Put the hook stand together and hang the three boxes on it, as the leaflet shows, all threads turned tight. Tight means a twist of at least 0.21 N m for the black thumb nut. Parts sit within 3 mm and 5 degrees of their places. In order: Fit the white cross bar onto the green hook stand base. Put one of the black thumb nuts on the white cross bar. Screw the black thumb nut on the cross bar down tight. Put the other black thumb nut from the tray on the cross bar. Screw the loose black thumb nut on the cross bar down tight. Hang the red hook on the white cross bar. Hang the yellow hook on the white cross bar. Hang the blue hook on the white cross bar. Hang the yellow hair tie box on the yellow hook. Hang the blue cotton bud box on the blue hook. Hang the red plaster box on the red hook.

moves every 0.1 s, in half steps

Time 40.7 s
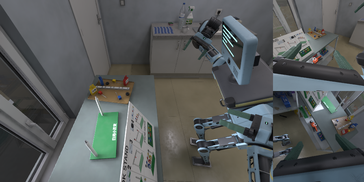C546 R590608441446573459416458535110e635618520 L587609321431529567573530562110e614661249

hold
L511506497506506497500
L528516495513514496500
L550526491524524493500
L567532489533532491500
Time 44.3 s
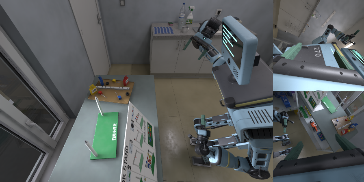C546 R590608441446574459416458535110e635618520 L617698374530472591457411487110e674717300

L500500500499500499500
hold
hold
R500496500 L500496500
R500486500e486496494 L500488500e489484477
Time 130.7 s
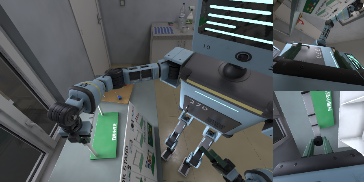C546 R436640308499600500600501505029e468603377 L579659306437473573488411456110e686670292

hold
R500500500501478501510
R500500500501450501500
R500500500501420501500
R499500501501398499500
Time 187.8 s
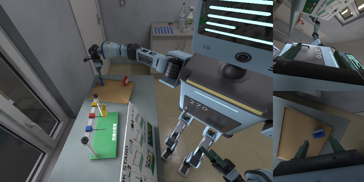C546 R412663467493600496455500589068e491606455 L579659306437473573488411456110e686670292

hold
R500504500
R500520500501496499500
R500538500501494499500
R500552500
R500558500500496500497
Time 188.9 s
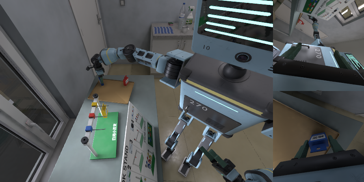C546 R412683467494600497452500588065e486606449 L579659306437473573488411456110e686670292

R499512499500500500497
R500506500
hold
hold
R500500500500500500497
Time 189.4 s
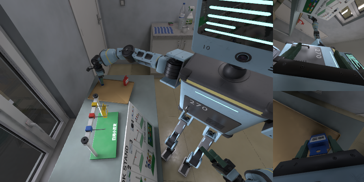C546 R412684467494600497452500588062e485606448 L579659306437473573488411456110e686670292

hold
R500500500500500500497
hold
R500500500500500500497
hold
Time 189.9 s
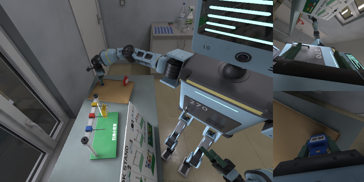C546 R412685467494600497452500588054e485606448 L579659306437473573488411456110e686670292

R500500500500500500497
hold
hold
hold
R500482500
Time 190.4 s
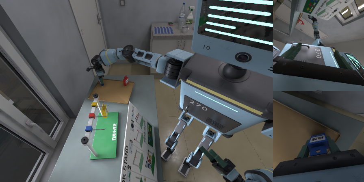C546 R412685467494600497452500588053e485606448 L579659306437473573488411456110e686670292

R503464497
R515462483e533492538 Le500500500
R528470465500502500500
R541474447
R547476430500504500500
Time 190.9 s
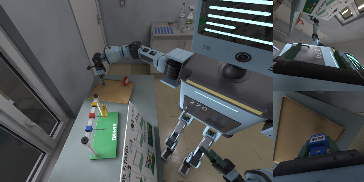C546 R419676457494600497453500588053e496605459 L579659306437473573488411456110e686670292

R554476415500506500500e547500538
R559478402500508500500e542498529
R560480395500510500500e531498521
R559482394500510500500e521500513
R556482391497512500500e507500504
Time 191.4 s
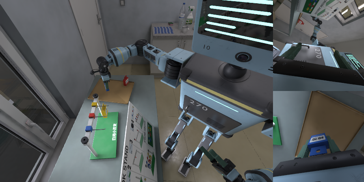C546 R435669430493600498461499592053e506604466 L579659306438473573488411456110e686670292

R555486390499516499500e493498496
R552486387499516499500e479498487
R551484385499516499500e471498481
R548486388499518499500
R545486385499518499500
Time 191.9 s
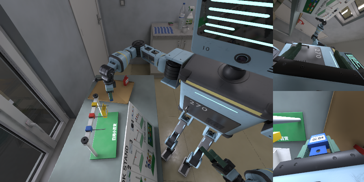C546 R449665400493600499476499597053e501603462 L579659306437473573488411456110e686671292

R542486382499516499500
R540488382499514499500
R537486382499514499500
R535486383499512499500
R533488381499510499500e431490411
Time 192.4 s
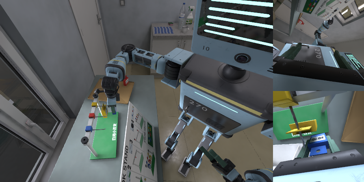C546 R459662368494600500488500599053e483602445 L579659306437473573488411456110e686671292

R530488380500508500500
R524488386499506501500
R521494394499504499500
R515490406
R509492417
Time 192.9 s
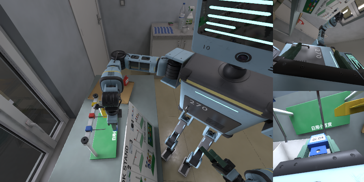C546 R465659339494600500493500600053e469600418 L579659306437473573488411456110e686670292

R504494429
R501494441
R491496459
R482498476e498492477
R482500490
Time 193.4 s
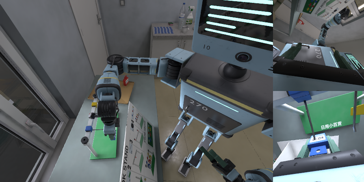C546 R462658326494600500493500600053e466599404 L579659306437473573488411456110e686670292

R486500497
hold
hold
hold
R486498500500502500500
R473500501
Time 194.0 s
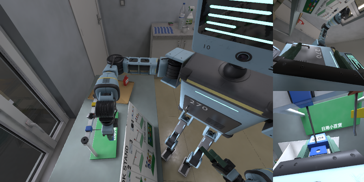C546 R460658326494600500493500600053e466599404 L579659306437473573488411456110e686670292

R472500499500502500500
R475502499
R476504498
R475506499
R472504499
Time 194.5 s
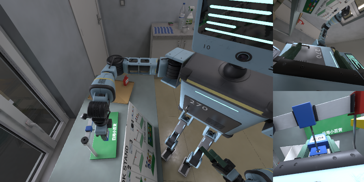C546 R453659326494600500494500600053e466599403 L579659306437473573488411456110e686670292

R472502499
R479500498
R486500497
hold
R499502501
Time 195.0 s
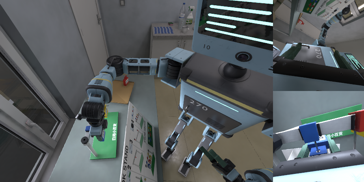C546 R448659326494600500494500600053e466599401 L579659306437473573488411456110e686670292

hold
R500502500
hold
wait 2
R500502500
R499504499
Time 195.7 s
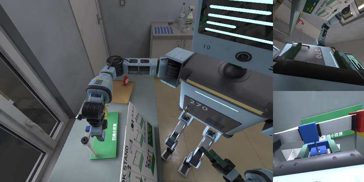C546 R448659326494600500494500600053e466600401 L579659306437473573488411456110e686670292

hold
R500502500500500500507
hold
hold
hold
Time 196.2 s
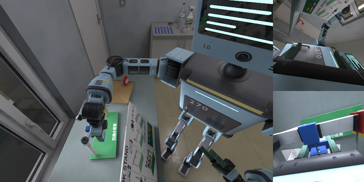C546 R447660326494600500494500600053e466600401 L579659306437473573488411456110e686670292

hold
hold
hold
hold
R501476499
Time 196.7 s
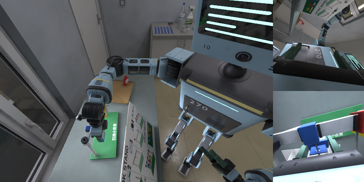C546 R447660326494600500494500600060e466600401 L579659306437473573488411456110e686670292

R503448500
R507428504
R512424516
R519432549
R528444584
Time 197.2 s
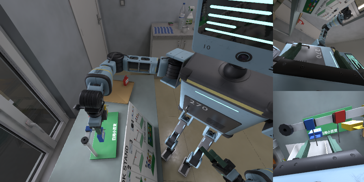C546 R450642330493600500494500600060e467595407 L579659306437473573488411456110e686670292

R531470608500506500500
R531494617500512500497
R530508621500522500500
R527516621501534501497
R523522622503546503500
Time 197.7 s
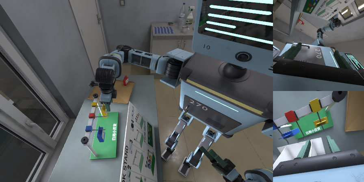C546 R458640361492600500510501599054e477598436 L579659306437473573488411456110e686670292

R521522624503556503497
R518524624501568504500e576528594
R517524622501578504497e577530581
R516524618504584504500e578530570
R514522614504588504497e579516560
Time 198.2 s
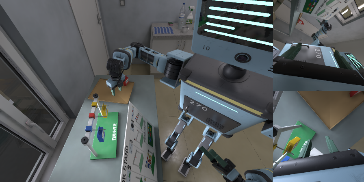C546 R463646392491599506564501577048e498605461 L579659306437473573488411456110e686670292

R514526614507590502500e578492553
R513522615507588502497e579464549
R510520618506586503500e580458540
R507520620506582503497e576474533
R507522620506568500500e567492524
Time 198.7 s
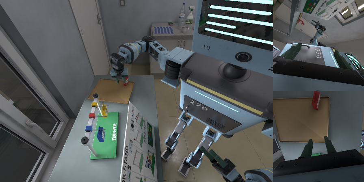C546 R467653427500599517600500496039e520599473 L579659306437473573488411456110e686670292

R507520618504556499500e562496518
R505518609504544499500e552498514
R501514596503532500500e539500509
R498512582501522499500e530500508
R497514569501516499500
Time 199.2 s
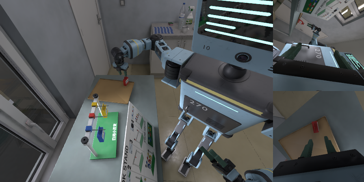C546 R468658455509598518591500459039e533599477 L579659306437473573488411456110e686670292

R499522545
R501530521501502501500
R501524507501502501500
R500516500
R499508499
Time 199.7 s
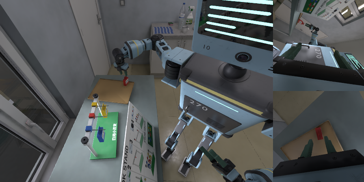C546 R468663462509598518589500455039e535599477 L579659306437473573488411456110e686670292

hold
R500500500
hold
R500504500
R501522499
R503542497500498500497e496514498
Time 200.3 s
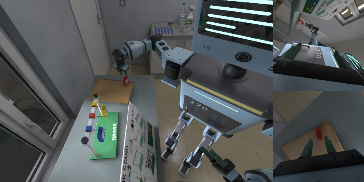C546 R467665462509598518589500455039e534599477 L579659306437473573488411456110e686670292

R503552497e493518498
R501554501500498500500e493516498
R501546504500500500497e493510498
R501536504500500500500e496508498
R501524501e500506500
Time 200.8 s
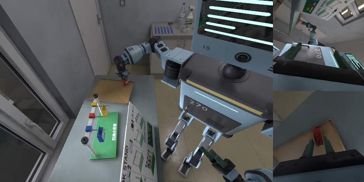C546 R468679462509598519590500456033e533603476 L579659306437473573488411456110e686671292

R500514500
R500506500
hold
hold
R500500500500500500497
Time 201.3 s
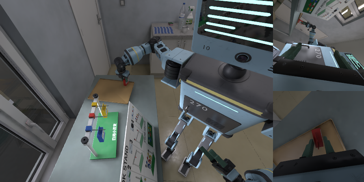C546 R468681462509598519590500456033e533604476 L579659306437473573488411456110e686671292

hold
R500500500500500500497
hold
R500500500500500500497
hold
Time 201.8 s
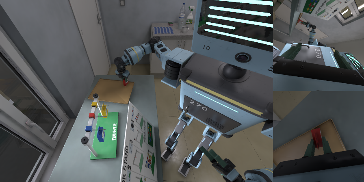C546 R468681462509598518590500456023e533604476 L579659306437473573488411456110e686671292

R500500500500500500497
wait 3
R500476500
R500454494500496500500
R495448466500482500500
R489452436501466499500e479492495
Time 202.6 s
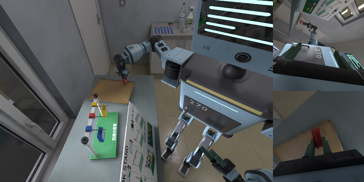C546 R468673459508598519592500461023e533601477 L579659306437473573488411456110e686671292

R482462409501450499500e465498492
R481470393500434500500e456496489
R485478395500422500500e454496486
R488484404500416497500e458496488
R489488416500414497500e462498486
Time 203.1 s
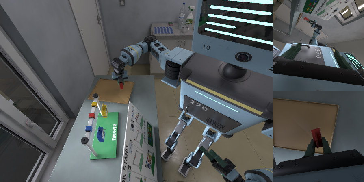C546 R464665432495598520597500525023e522600474 L579659306437473573488411456110e686670292

R492490422500412500500e473500489
R492490428500414500500e476498492
R495490431500412500500e478498491
R494492433499412499500e480498491
R497494436500412497500e479500490
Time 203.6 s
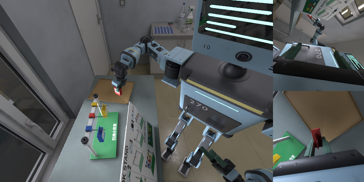C546 R462662412482598510546500589023e515599471 L579659306437473573488411456110e686670292

R497492436500412500500e480502491
R497492436500414500500e476500487
R500494434501412499500e471502484
R502492432501410499500e469504485
R502490429499412499500e464502479
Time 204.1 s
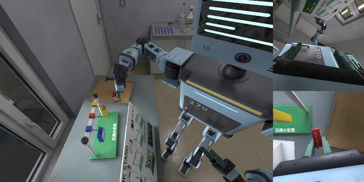C546 R462660394481598493465500594023e507600467 L579659306437473573488411456110e686670292

R505492427499412499500e460502475
R505492421500412500500e450504465
R505488415500412500500e442506456
R505486407500418500500
R507488403500426500500
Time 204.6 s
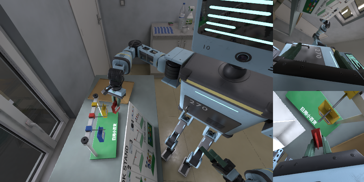C546 R463658375491598481411500545023e492601455 L579659306437473573488411456110e686670292

R506488408500440500500
R505488418500454500500
R502490429500466500500
R496492443500476500500
R485494461500486500500
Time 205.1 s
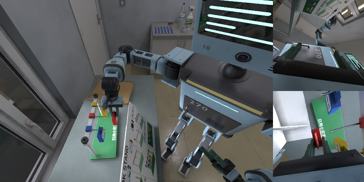C546 R464655352500598480400500499023e478602438 L579659306437473573488411456110e686670292

R478496480499492499500
R480498494
R487500498
R493500498
R497500500
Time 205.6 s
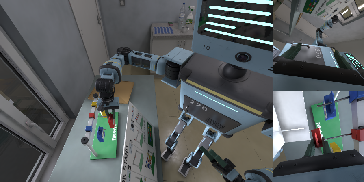C546 R459654348502598479400501494023e476602434 L579659306437473573488411456110e686670292

hold
hold
R489500503
R477498502499500499500
R475500499
R476502498499500499500
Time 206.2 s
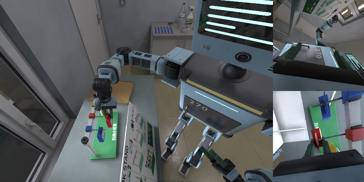C546 R455654348502598479400501494023e476602434 L579659306437473573488411456110e686670292

R476504498
R476504498
R473504498
R473502498
R480500500
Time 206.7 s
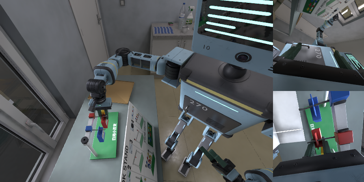C546 R448655348503598478400502494023e475602432 L579659306437473573488411456110e686670292

R489500500
R494500500
R497502500
hold
R500502500
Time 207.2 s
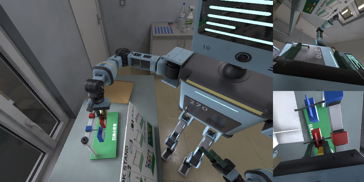C546 R447655348503598478400501494023e474602431 L579659306437473573488411456110e686670292

hold
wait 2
R500502500
R500506500
hold
R500504500500500500510
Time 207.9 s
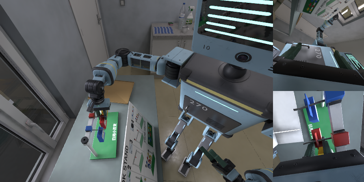C546 R447656348503598478400501494023e474603431 L579659306437473573488411456110e686670292

hold
hold
hold
hold
hold
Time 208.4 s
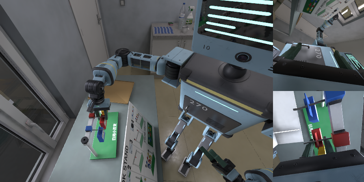C546 R447656348503598478400501494033e474603431 L579659306437473573488411456110e686670292

hold
hold
R501480504
R501458510
R500442514500500500503
R502434514500500500516
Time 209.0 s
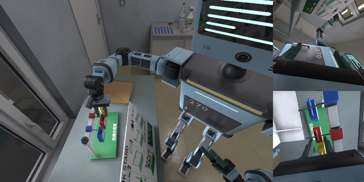C546 R447650349503598478400501494034e475601432 L579659306437473573488411456110e686670292

R517430512
R532432511500500500517
R542442507
R544452505500500500514
R537464504
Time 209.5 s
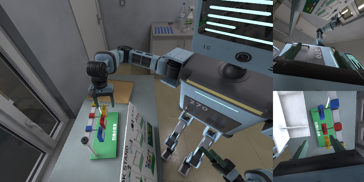C546 R454633352502598478400501494073e476599435 L579659306437473573488411456110e686670292

R530472502501500499503
R520480500
R511488500
hold
hold
